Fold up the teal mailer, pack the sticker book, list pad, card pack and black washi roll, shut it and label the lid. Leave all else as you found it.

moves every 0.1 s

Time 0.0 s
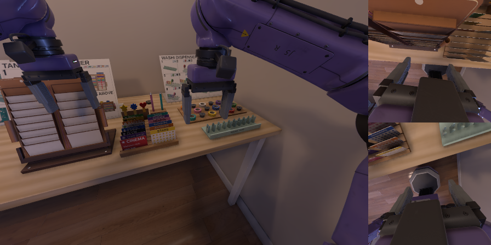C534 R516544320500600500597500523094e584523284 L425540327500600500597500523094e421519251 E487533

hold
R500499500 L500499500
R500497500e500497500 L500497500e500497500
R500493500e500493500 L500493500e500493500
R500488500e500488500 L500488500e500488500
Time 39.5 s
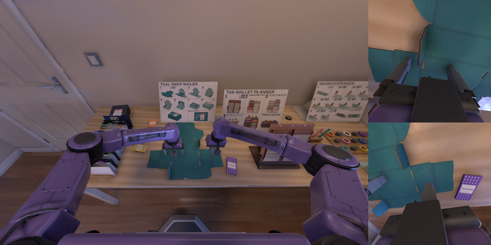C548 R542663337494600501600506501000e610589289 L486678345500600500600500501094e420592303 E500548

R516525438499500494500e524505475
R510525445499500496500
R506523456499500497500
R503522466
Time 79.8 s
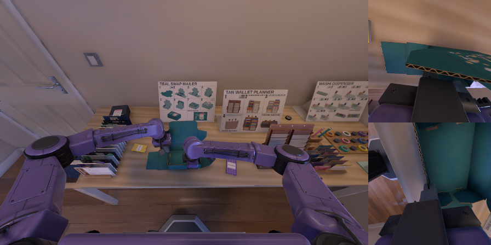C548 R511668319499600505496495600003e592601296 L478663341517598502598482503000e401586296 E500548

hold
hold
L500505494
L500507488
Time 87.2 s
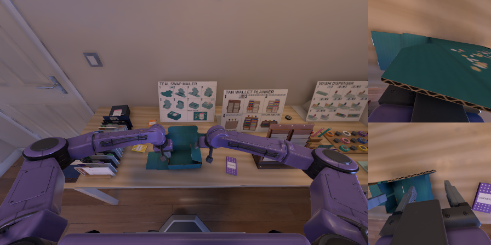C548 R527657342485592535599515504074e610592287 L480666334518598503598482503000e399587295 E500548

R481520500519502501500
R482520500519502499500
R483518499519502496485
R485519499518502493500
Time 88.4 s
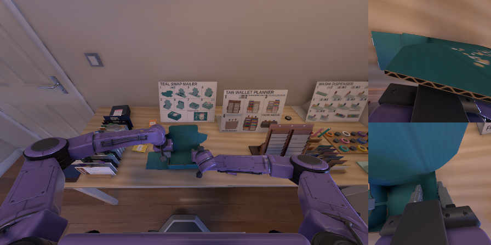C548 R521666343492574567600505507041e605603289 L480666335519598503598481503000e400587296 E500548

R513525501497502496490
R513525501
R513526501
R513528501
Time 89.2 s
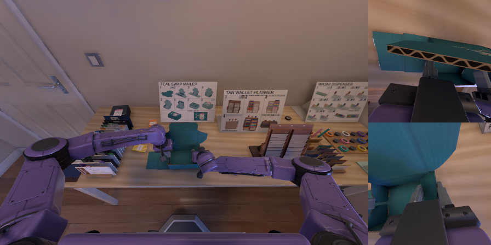C548 R522667343489573568599508507038e606604288 L480666335519598503598481503000e401587296 E500548

hold
hold
R502503503 L499504502
R501503502500501496490
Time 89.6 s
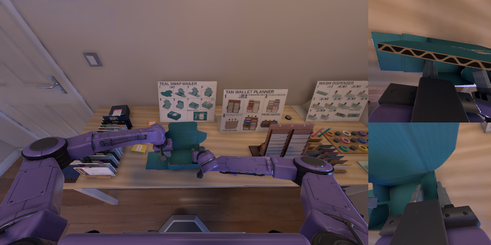C548 R521666342487573567599510508036e606603286 L480665335519598503598481503000e399587294 E500548

R501503502 L498504501
hold
hold
hold
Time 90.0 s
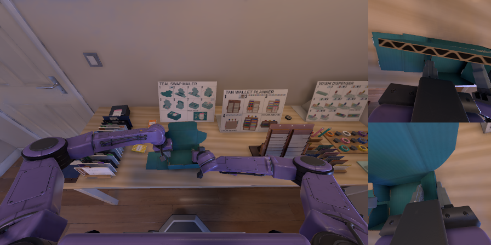C548 R520666342488573567599509508036e606603287 L480665335519598503598481503000e399587294 E500548

hold
hold
R501502502498502495515 L499503501
R500501502497502493500 L499502500
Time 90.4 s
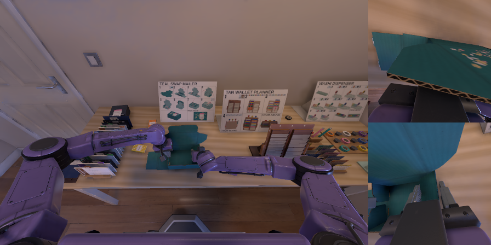C548 R521667342489574567599508508051e605603287 L480665335519598503598481503000e399587294 E500548

R499499502496503491500 L497502499498499501500
R500498501496503491500 L496501497497498502500
hold
hold
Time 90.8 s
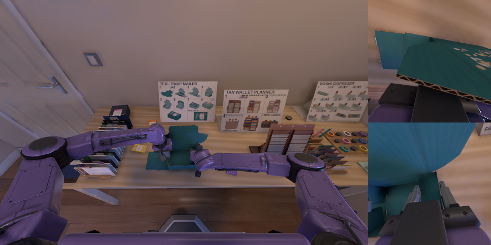C548 R521666342497577564600500505051e602603289 L479665334517598501598483505000e400586294 E500548

R501499500
hold
hold
hold
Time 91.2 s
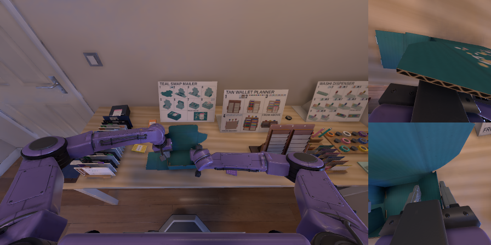C548 R521666342498577564600499505051e602603289 L479665334517599501598483505000e400586294 E500548

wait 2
R500501499
hold
R500501498
L500502499
hold
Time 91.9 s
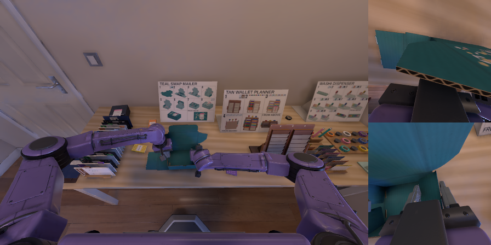C548 R521666341498577564600499505051e602603289 L479665334517599501598483505000e400586294 E500548

R500500500
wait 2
R499502500500500498500 L500502500
R499504500500500498495 L500502501
R499508500
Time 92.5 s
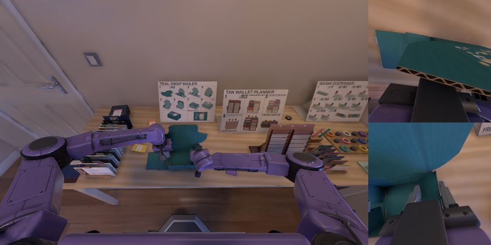C548 R520666341499577564600498505046e601603290 L479665334517599501598483505000e399586294 E500548

R501512500500500499495e498506498 L500503501
R505512501e501506496
R508511501500500499490
R510508501500500500490
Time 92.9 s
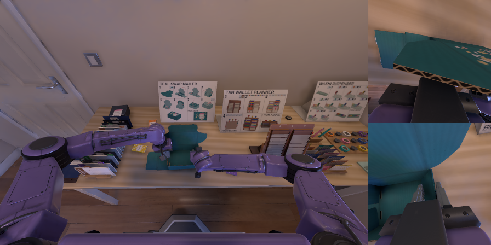C548 R521669342499577564600497505032e601605289 L479665334517599501598483505000e400586294 E500548

R509506501499500500486
R509507501
R507509502
R507509502500501498490
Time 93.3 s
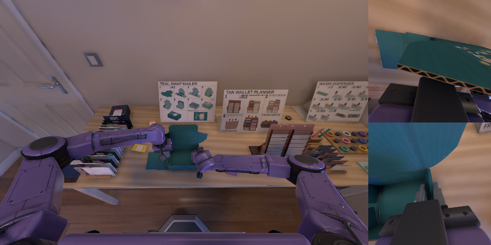C548 R523670342498577564600498506021e603604288 L479665334517599501598483505000e400586295 E500548

R506508502500501498490
R504507501500501498491
hold
hold
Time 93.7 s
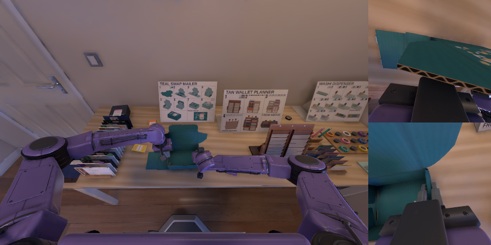C548 R524670342498577564600498505014e603604288 L479665334517599501598483505000e400586295 E500548

hold
hold
hold
hold
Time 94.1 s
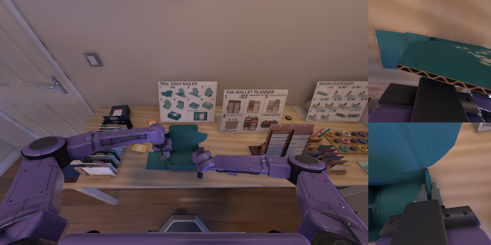C548 R524670342499577564600498505013e603605288 L479665334517599501598483505000e400586295 E500548

hold
R503505501499500499492
R502506502499499499507
R501509502
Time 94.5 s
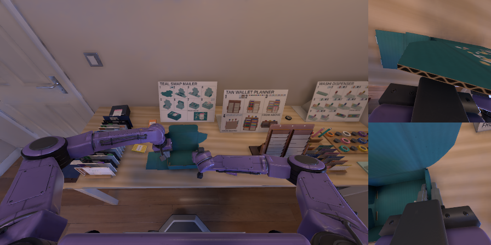C548 R524670342499577564600498505014e603605288 L479665334517599501598483505000e400586295 E500548

R501513502
R501517501499500499500
R501521501
R501523501499500499505 L500503501
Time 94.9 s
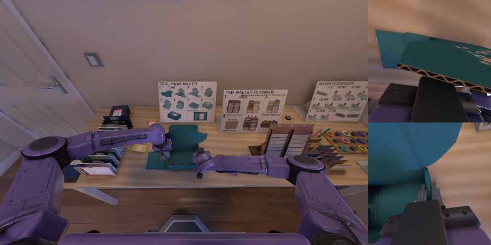C548 R524672342499576564600498505015e602605289 L479665335517599501598483505000e400586295 E500548

R501523501
R500521501499500498507
R500520501499500498506
R500519501
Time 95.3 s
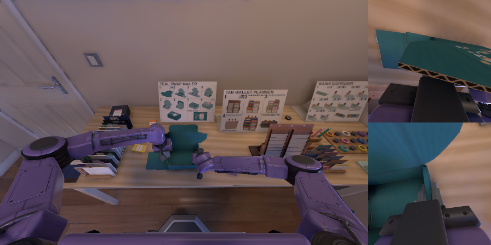C548 R524675342499578563600498504014e602606289 L479665335517599501598483505000e400586295 E500548

R500517502
hold
hold
hold
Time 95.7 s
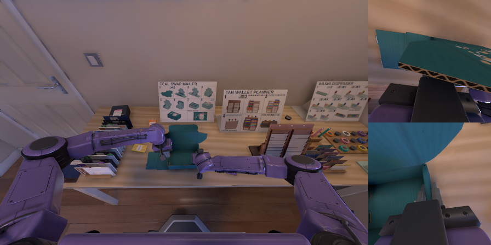C548 R524676342499578562600498505014e601606289 L478665335517599501598483505000e400586295 E500548

hold
R500509502 L500504502
R500504501 L500506502
R501503501 L502506502
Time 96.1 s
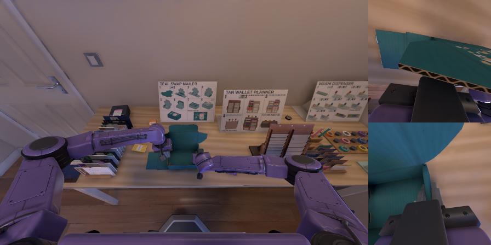C548 R524675342499578562600498505014e602605289 L479665334517599501598483505000e400586295 E500548

L505507502
L508507502
L509505502
L507500502
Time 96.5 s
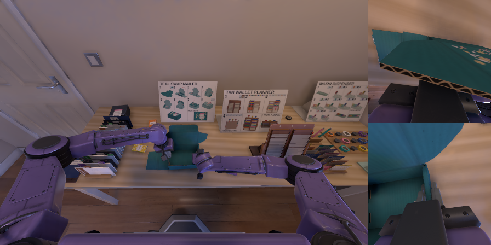C548 R524675342499578562600498505014e602605289 L481665334517599501598483505000e401586296 E500548

L504493502e503499502
L500483501e497494499
L497476501e493490497
L495478500e492491496
